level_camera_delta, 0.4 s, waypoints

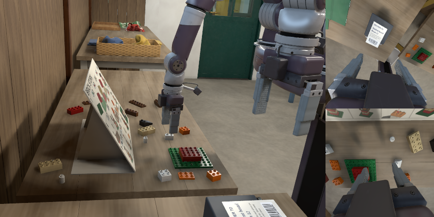R 55 437 1002, -1 100 -1, -33 1 95, 69. L 234 203 537, 0 100 0, -43 0 90, 94. Base. Camera 525, 2 35 94, 100 -7 0

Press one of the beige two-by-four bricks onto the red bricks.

R418532608501461500500 L500500500500500500500 B500500500
